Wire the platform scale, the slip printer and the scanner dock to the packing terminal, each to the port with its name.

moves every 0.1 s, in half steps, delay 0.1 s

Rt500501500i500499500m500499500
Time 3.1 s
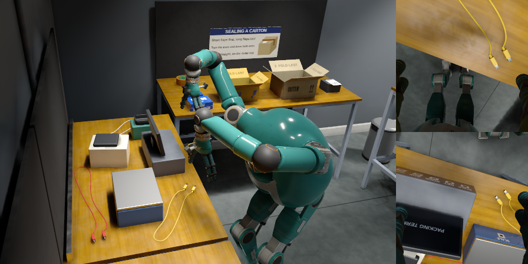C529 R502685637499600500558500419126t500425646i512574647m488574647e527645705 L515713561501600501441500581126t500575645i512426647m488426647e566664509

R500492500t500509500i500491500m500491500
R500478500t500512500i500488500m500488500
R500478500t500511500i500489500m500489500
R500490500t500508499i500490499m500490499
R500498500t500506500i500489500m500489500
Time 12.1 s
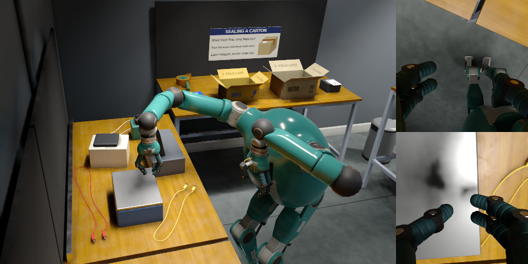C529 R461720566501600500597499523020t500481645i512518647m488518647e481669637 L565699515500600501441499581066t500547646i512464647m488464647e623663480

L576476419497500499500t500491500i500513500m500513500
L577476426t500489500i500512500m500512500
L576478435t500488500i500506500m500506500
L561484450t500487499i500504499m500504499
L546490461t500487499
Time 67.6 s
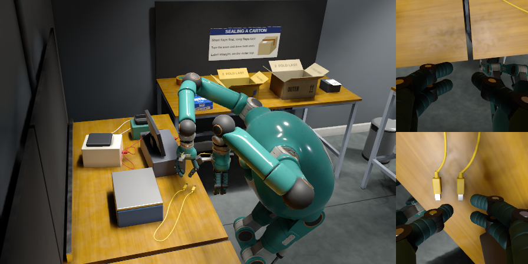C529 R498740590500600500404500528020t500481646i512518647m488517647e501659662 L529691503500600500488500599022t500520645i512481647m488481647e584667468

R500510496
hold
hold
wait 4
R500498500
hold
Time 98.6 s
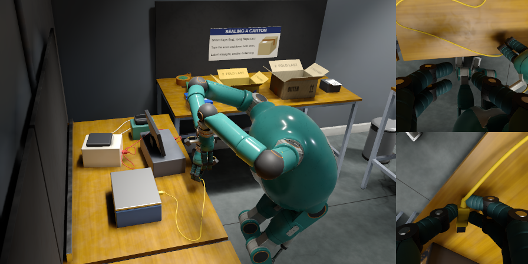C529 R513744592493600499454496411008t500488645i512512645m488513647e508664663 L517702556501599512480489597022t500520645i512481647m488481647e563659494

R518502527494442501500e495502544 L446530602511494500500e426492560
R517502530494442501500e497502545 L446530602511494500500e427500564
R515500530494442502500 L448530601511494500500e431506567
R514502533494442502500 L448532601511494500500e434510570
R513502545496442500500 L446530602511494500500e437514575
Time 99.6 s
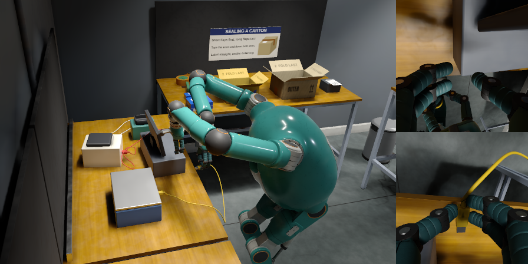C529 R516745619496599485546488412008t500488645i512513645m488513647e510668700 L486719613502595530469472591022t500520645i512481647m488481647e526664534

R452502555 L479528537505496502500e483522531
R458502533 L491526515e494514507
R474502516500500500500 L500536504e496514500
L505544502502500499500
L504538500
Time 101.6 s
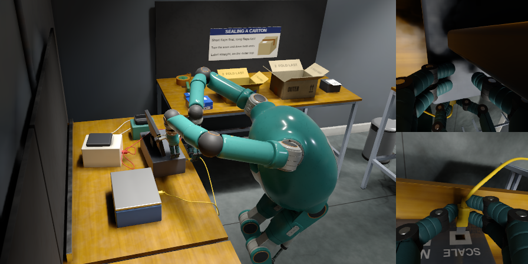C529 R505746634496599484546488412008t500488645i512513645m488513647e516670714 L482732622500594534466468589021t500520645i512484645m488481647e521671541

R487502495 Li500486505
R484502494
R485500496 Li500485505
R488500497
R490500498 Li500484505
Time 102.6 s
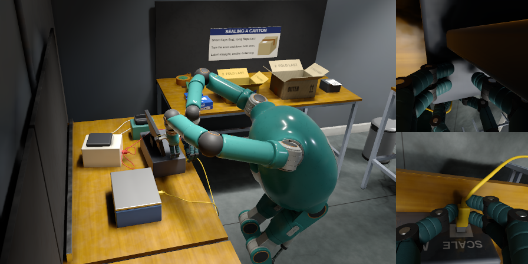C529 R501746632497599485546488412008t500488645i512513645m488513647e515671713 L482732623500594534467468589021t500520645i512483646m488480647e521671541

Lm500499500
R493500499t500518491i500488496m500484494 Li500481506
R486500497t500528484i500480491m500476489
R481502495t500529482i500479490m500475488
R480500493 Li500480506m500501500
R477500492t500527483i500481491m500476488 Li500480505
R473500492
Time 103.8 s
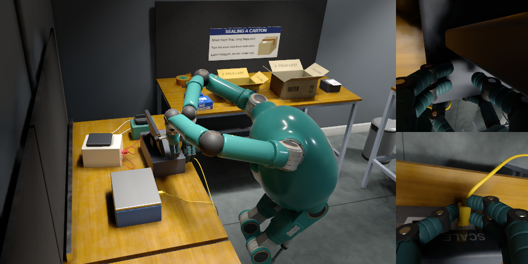C529 R498746631499599486546488412007t500489644i512512645m488513647e513672710 L482732623499594534467468589022t500520645i512482647m488481647e521671541

R477500492
R481500495
Li500478504
hold
hold
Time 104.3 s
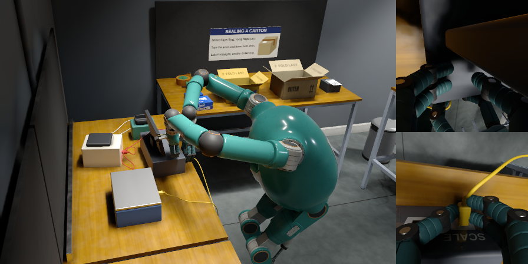C529 R498746631498599485546488412007t500489644i512512645m488513647e513672711 L482732623499594534467468589022t500520645i512482647m488481647e521671541

R490500498 L500520500
R497500499 L499518498
R500502500 L499516498i500478505
R503502501 L498514496
hold
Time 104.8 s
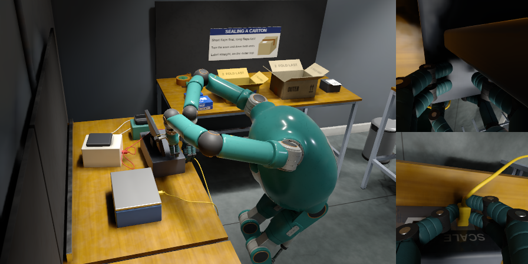C529 R498746631497599484546488412007t500489644i512512645m488513647e514672712 L481732623500594534467468589022t500520645i512481647m488481647e521671541

Li500479504
hold
L500516496
Rt500528483i500479490 L500514496
Rt500520488i500485493m500481491 L499506498i500480504
R500502500t500503497i500498499m500495497 L499498498
Rt500491501i500507501m500505500 L498490496i500481503
Rt500490501i500508501m500507500 L500482496i500484502
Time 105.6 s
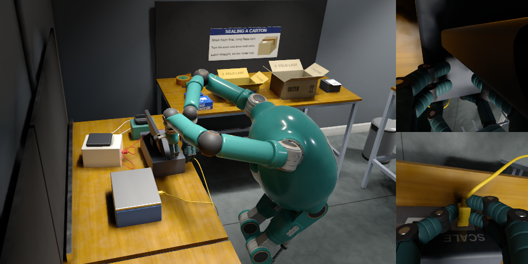C529 R498746631497599484546487412008t500488644i512512645m488514647e514672712 L481731623501594534467468589024t500520645i512477649m488481647e521671542

Rt500490501i500508501m500507500 L500474496i500491500
R501496502t500497501i500502501m500502500 L500464496i500507498
R500474504500502500500t500501500m500499500 L500454496i500516497
R498450512502504499500i500498500 L505448491496502502500i500516497
R495434539506506499500e527464523 L518442466494504501500i500511498
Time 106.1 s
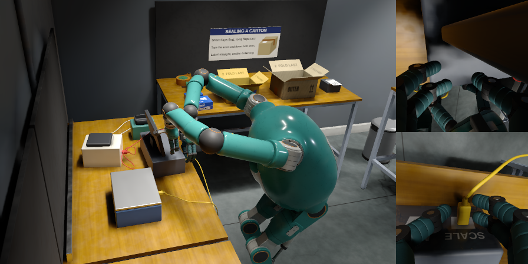C529 R498744632497599484545488412024t500479645i512520647m488520647e515671712 L481722622502594534467468589028t500520645i512470649m488481647e522667541

R492430569508508499500t500501500 L531438441491506499500
R492436593507508497500 L543448418490506502500e537462439
R491450606509508496500 L549466407490506502500e546468424
R492460608509510496500 L551476400491506499500e549480420
R491466602507510497500 L550480398491506499500
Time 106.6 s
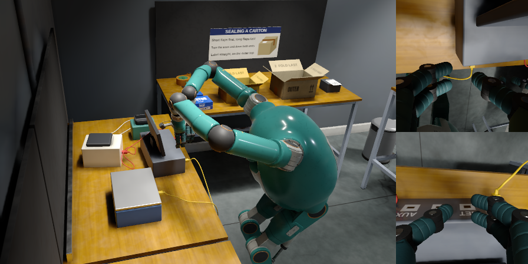C529 R496726652497600491539493408021t500481645i512518647m488518647e527665726 L491708605501596526472475593022t500520645i512481647m488481647e531658528

R493472581508506499500 L552480397489506500500
R496480556506504499500 L552478399489506500500
R497492528 L551480400491506499500
L550480398491506499500e570500435
L552480397489506500500e574500440
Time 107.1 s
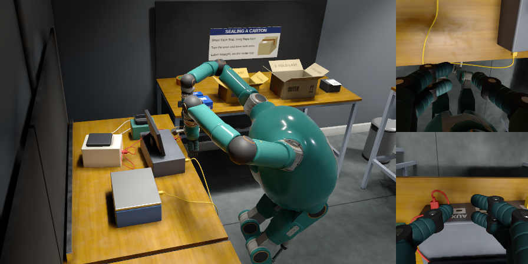C529 R495720672498600496534497406021t500481645i512518647m488518647e537665736 L506703576501598518477483596022t500520645i512481647m488481647e548657507

L552478399489506500500e575506446
R500500500 L551480400489506500500
L552480397489506500500
L552478399491504499500
L551478400491504499500
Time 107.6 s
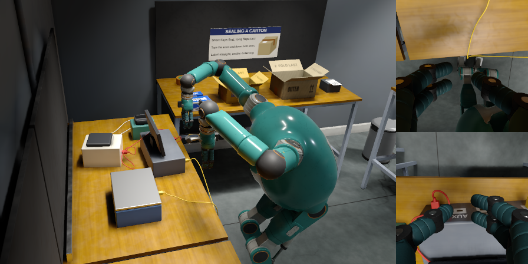C529 R495720672498600496534497406021t500481645i512518647m488518647e537666736 L520697548501600509483491598022t500520645i512481647m488481647e569660491

L551480400490506502500
L547482408489506500500
L539484423491504499500
L528488442494502501500
L515494470
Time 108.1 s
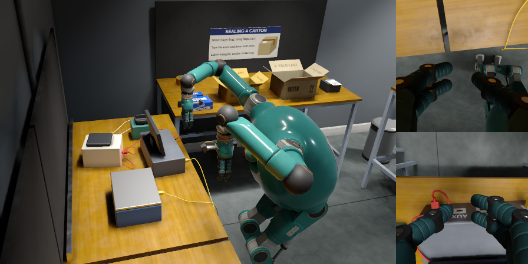C529 R495720672498600496534497406021t500481645i512518647m488518647e537666736 L534692522500600501487499599022t500520645i512481647m488481647e588666484

hold
hold
hold
hold
hold
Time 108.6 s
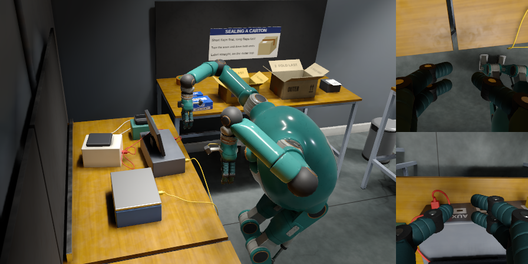C529 R495720672498600496534497406021t500481645i512518647m488518647e537666736 L536691518500600500488500599022t500520645i512481647m488481647e591667483

R502500499
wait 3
B500499501
B500497502
B500495504
B500492505
B500490507
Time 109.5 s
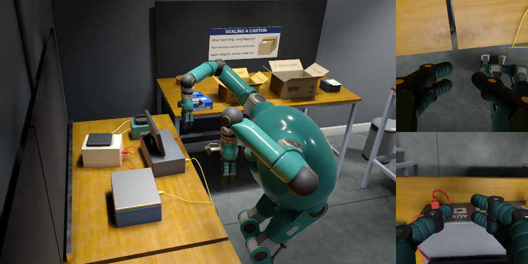C529 R495720672498600496534497406021t500481645i512518647m488518647e536666737 L537691519500600500487500599022t500520645i512481647m488481647e592667484

B499488509
B499485510
B500483511
B500481513
B499480514
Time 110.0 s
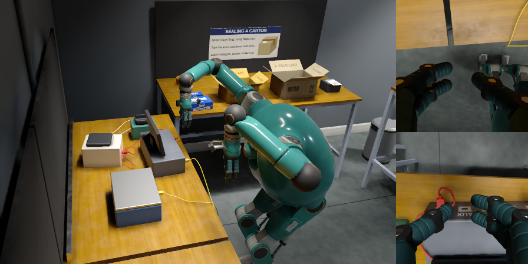C529 R493720675498600496537497407021t500481645i512518647m488518647e532666741 L540691523500600500484500599022t500520645i512481647m488481647e596667491

B499478515
B500476517
B500474518
B499473519
B499471520
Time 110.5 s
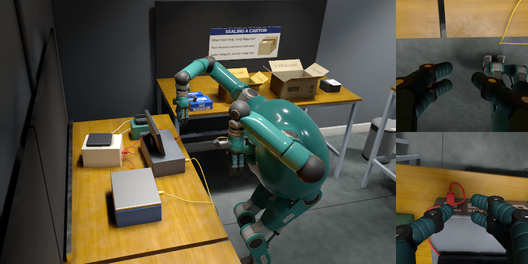C529 R488720680499600496543497410021t500481645i512518647m488518647e523666748 L544691532500600500477500597022t500520645i512481647m488481647e602667503

B499469521
B500468522
B500467523
B499466524
B499465525
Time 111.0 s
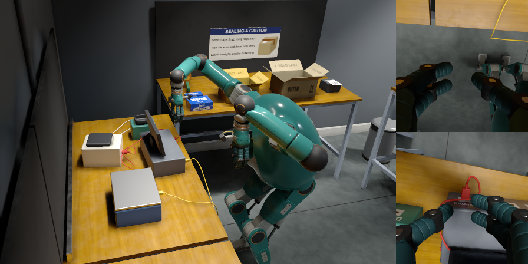C529 R481720687499600496550497414021t500481645i512518647m488518647e510666758 L549691544500600500469500595022t500520645i512481647m488481647e610667519

B500464525
B500462526
B499462526
B499461527
B499461527
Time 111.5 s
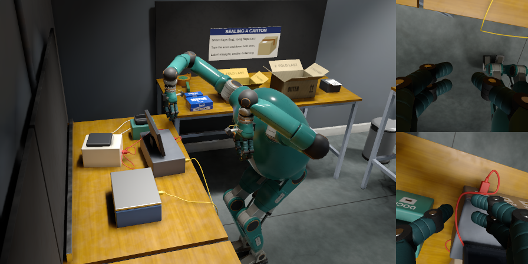C529 R472720694499600496559497419021t500481645i512518647m488518647e494666767 L555691558500600500460500592022t500520645i512481647m488481647e617667540

B500461527
B500461527
B500460528
B499460528
B499461527
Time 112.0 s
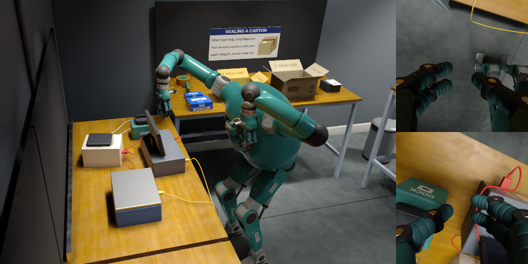C529 R462720700500600496567497426021t500481645i512518647m488518647e477666775 L559691574500600500451500587022t500520645i512481647m488481647e623667563

B499462526
B500461527
B500462527
B500463526
B499464525
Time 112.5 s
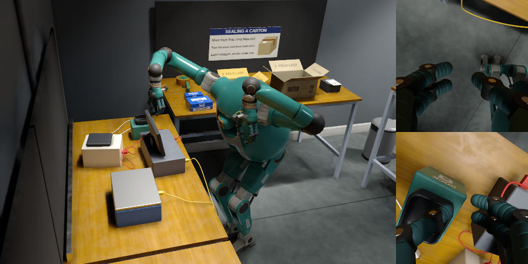C529 R452720706500600496574497433021t500481645i512518647m488518647e458666782 L561691590500600500442500581022t500520645i512481647m488481647e626667585

B499465524
B499466524
B500467523
B500468522
B499469521
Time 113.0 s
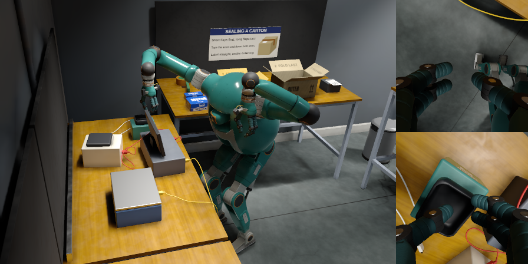C529 R442720709501600496580497441021t500481645i512518647m488518647e441666786 L562691605500600500434500575022t500520645i512481647m488481647e627667606

B499471520
B499473519
B500475518
B500476517
B499478515
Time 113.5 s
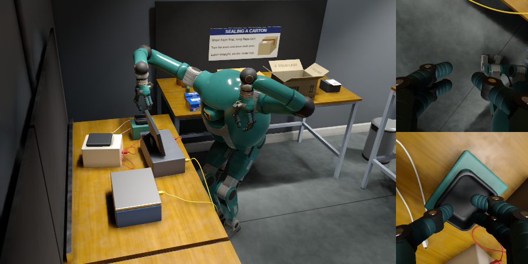C529 R434720712501600496585497447021t500481645i512518647m488518647e427666788 L561691616500600500429500570022t500520645i512481647m488481647e626667623

B499480513
B500482512
B500484511
B499486510
B499488508
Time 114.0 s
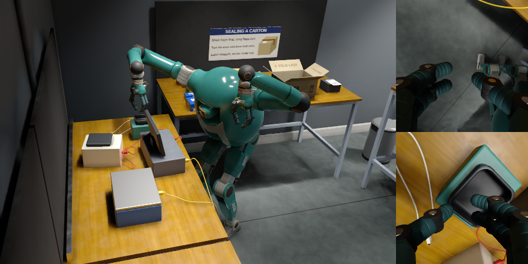C529 R428720713501600496587497451021t500481645i512518647m488518647e417666789 L560691624500600500425500566022t500520645i512481647m488481647e625667634

B500490507
B500493505
B500495504
hold
hold
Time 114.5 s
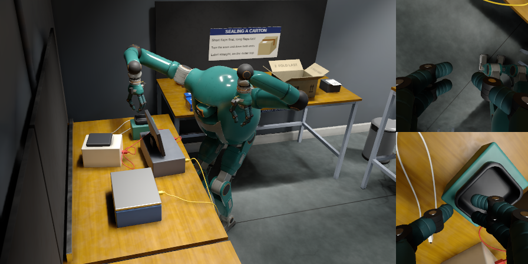C529 R426720713501600496588497453021t500481645i512518647m488518647e413666789 L560691628500600500424500565022t500520645i512481647m488481647e624667640

hold
hold
hold
R480502489
R456506473
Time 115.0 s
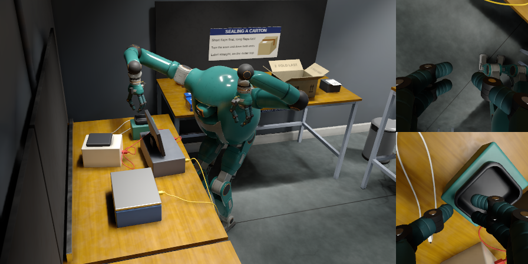C529 R426720713501600496589497454021t500481645i512518647m488518647e413666789 L560691628500600500424500565022t500520645i512481647m488481647e624667640

R434510459503502501500
R417512449503504501500
R406520444503504501500e494508440
R406526444e495510433
R418532450501502502500e496516441
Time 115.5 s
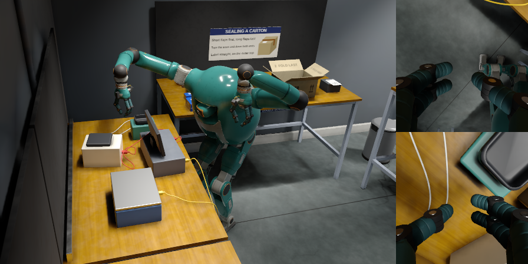C529 R407723702502600498587498452021t500481645i512518647m488518647e411668777 L560691628500600500424500565022t500520645i512481647m488481647e624667640

R436536462501502502500
R454532474501502502500
R470526480
R471534482501502502500
R467544479
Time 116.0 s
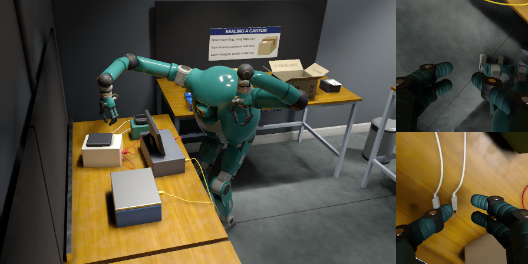C529 R390731692501600499587499450021t500481645i512518647m488518647e410672764 L560691628500600500424500565022t500520645i512481647m488481647e624667640

R471548484
R482540488
R493524494501502502500
hold
R500500500
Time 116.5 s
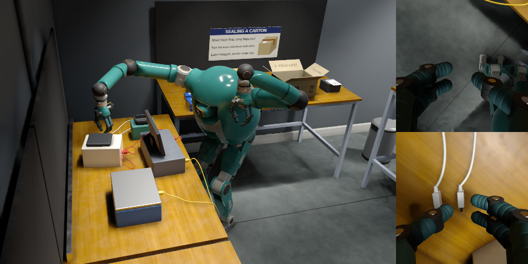C529 R384742689500600500586500449021t500481645i512518647m488518647e410678758 L560691628500600500424500565022t500520645i512481647m488481647e624667640

hold
Rt500504500i500496500m500496500
R499508503494500496500t500502499i500498499m500498499
R495516504489500490500t500506498i500495499m500495499
R492524508485500485500t500501500i500499500m500499500
R491530508482500484500t500505499i500496499m500496499e491518530
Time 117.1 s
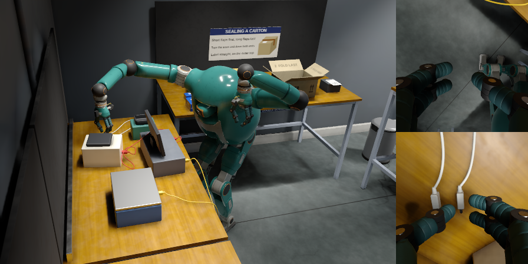C529 R384744689504600496586495449015t500484644i512516646m488516646e410680760 L560691628500600500424500565022t500520645i512481647m488481647e624667640

R492530508480500485500t500499502i500499501m500499501e493516529
R492528508483502486500t500501500i500498500m500498500
R496528506488502488500t500498501i500502501m500502501
R497524503493500494500i500501500m500501500
R498514501
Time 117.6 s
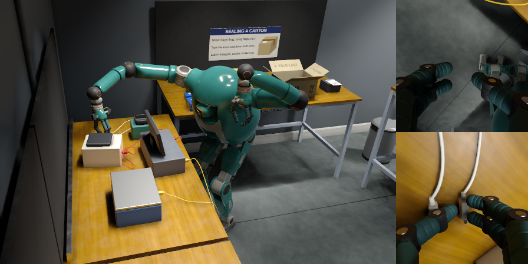C529 R382751691517597481583476450010t500486645i512513646m488513646e408685766 L560691628500600500424500565022t500520645i512481647m488481647e624667640

hold
R506510498504500500500m500500501
R508510494508498499500t500498500i500501500m500502501
R510512493511498500500m500502502
R508510494513498501500
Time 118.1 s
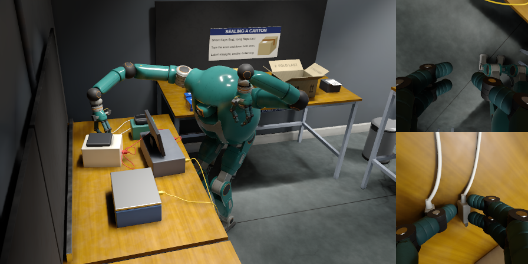C529 R383753690518596481584475451013t500485645i512514646m488515646e408686765 L560691628500600500424500565022t500520645i512481647m488481647e624667640

R510508493516498506500
R509508492518498512500
R511508491519498514500
R510508493516498513500m500499499
R507510497511500510500
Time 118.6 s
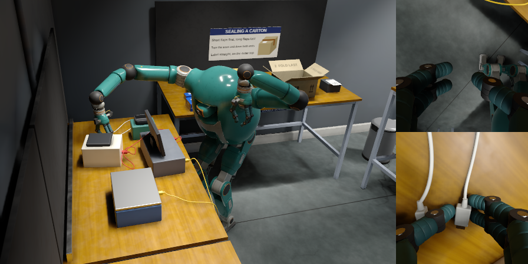C529 R385754688512599495585488450016t500483645i512515646m488516647e409685758 L560691628500600500424500565022t500520645i512481647m488481647e624667640

R504510498
R502510499503500501500
Rm500499499
Rt500504499i500496499m500495499
Rt500509497i500493498m500492498
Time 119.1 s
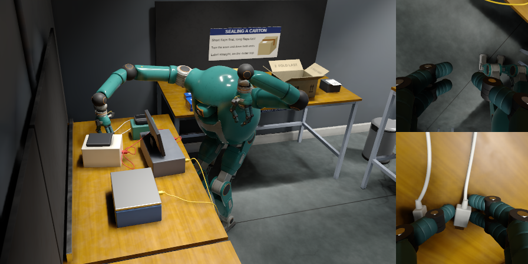C529 R386755688506600501586495449015t500483645i512515646m488516646e410684756 L560691628500600500424500565022t500520645i512481647m488481647e624667640

Rt500512496i500491497m500490497
hold
Rt500511496i500492497m500491497
hold
hold
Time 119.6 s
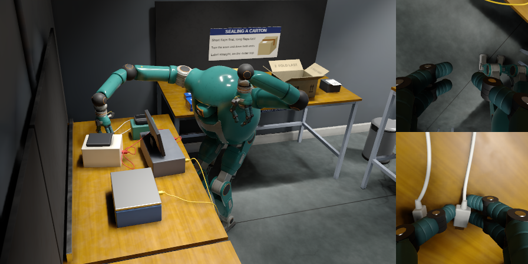C529 R386755688506600500586495449011t500485644i512512646m488514646e410685755 L560691628500600500424500565022t500520645i512481647m488481647e624667640

R503490501498502501500
R503470501497504503500e499476513
R500446500497506508500e502466514
R500436500497506508500e503468516
R500444500496504506500e502474514
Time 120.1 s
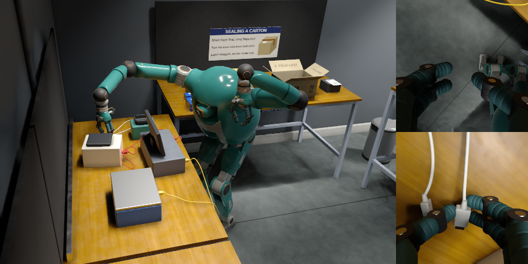C529 R386747688502600498584497446011t500485644i512512646m488514646e410680758 L560691628500600500424500565022t500520645i512481647m488481647e624668640

R500460500496504506500e502476510
R500480500e501490506
R500494500e500498500
hold
hold
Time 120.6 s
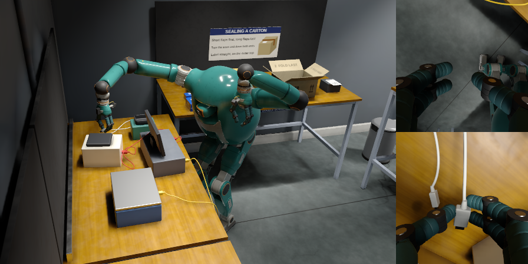C529 R386739688499600496583499444011t500485644i512512646m488514646e410676761 L560691628500600500424500565022t500520645i512481647m488481647e624667640

B500500499
B496501491
B490503477
B484506461
B479508447
B476509439
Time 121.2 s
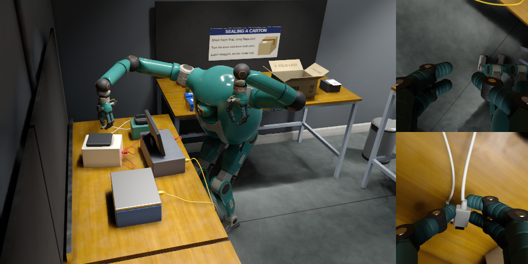C529 R385740701499600496579499439011t500485644i512512646m488514646e414676772 L554691630500600500428500570022t500520645i512481647m488481647e619667637

B474510434
B474510434
R502500499 B476509439
B480508449
B485506460
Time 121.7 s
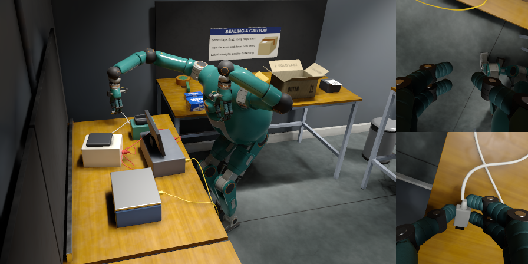C529 R390739748498600496562499422011t500485644i512512646m488514646e436676810 L538691638500600500447500585022t500520645i512481647m488481647e602667629

B491503476
hold
hold
hold
hold
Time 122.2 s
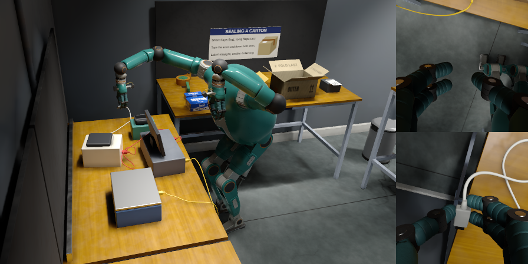C529 R394740763497600497556499417011t500485644i512512646m488514646e445676821 L532691641500600500454500589022t500520645i512481647m488481647e596667627

hold
hold
hold
R510502478 L481498512499508503500
R523504453499502503500 L459494526498518505500
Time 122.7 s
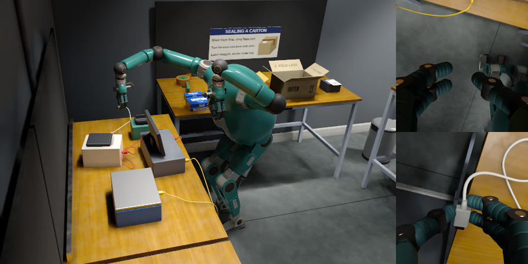C529 R394740763497600497556499417011t500485644i512512646m488514646e444676820 L532691641500600500454500589022t500520645i512481647m488481647e596667627

R536506428501502506500 L436492538499526507500
R546506415501504506500e496492454 L419490550498534512500
R562508410499504507500e498488455 L409488557497538514500
R579508420499504507500e499490463 L404488561497540514500
R598510454499504509500e502488490 L401490564499542513500
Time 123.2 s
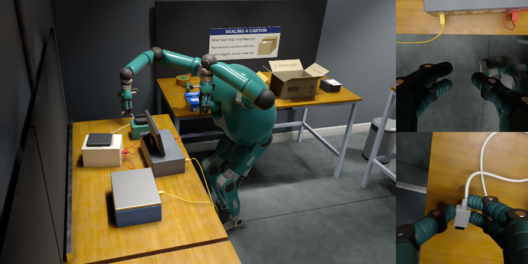C529 R406741743493600497553501416011t500485644i512512646m488514646e443674811 L514688652491600499479499598022t500520645i512481647m488481647e580661627

R610508488499506509500e507478517 L401490562502544514500
R612508522499506507500e509480535 L401494562502544514500
R611506541500504504500e511480545 L399496563502542514500
R611508550500504504500e512482543 L399500563504542514500
R607508546500504504500 L402504562504542515500
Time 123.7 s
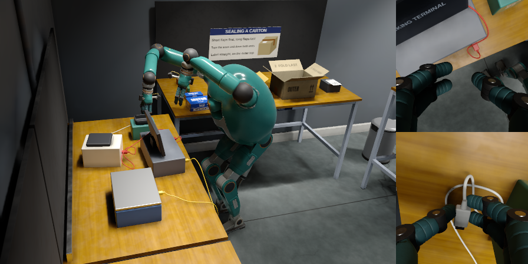C529 R435743741485599497549505413011t500485644i512512646m488514646e445669815 L485686670479598506520499598022t500520645i512481647m488481647e556657631

R602508515500504504500 L403514559506544515500e427508527
R593506478 L403524557508544514500e428514529
R569506433501502502500 L404540554508544514500
R546506404 L405550554510546513500
R521504397e505500391 L411560551512546512500
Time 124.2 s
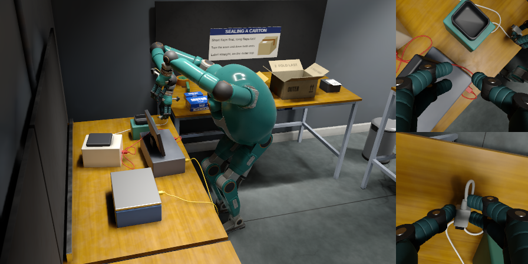C529 R461746740481598497547507412011t500485644i512512646m488514646e446667807 L458691686473594522559498581022t500520645i512481647m488481647e534660639

R503504410 L418568548511544510500
R492502431 L418572548511544510500
R487504454 L420574547513544510500
R490502476 L432574540510540509500
R497500493 L446570532508534508500
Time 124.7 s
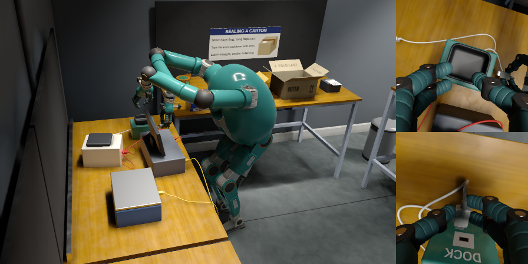C529 R462747718481598498546507412011t500485644i512512646m488514646e447668786 L434709701478587543588498548022t500520645i512481647m488481647e514676651

L466560521507526506500
L484546509504516505500
L496526502
L499508498501502502500
hold
